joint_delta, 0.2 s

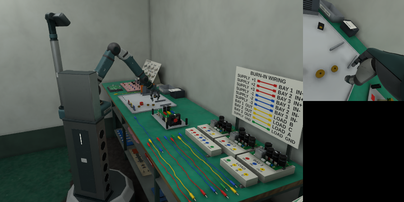R joints 41 28 116 0 3, 483 -348 879, 2 2 -100, 72 -69 0, 22, tips 15 21 124, 15 72 126, 6 43 74. Torso joints 581. Base. Camera -1328 -917 1527, 90 30 -33, 31 -95 -3

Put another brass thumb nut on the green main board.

R466533495473481501t500500500i500500500m500500500 B500500500
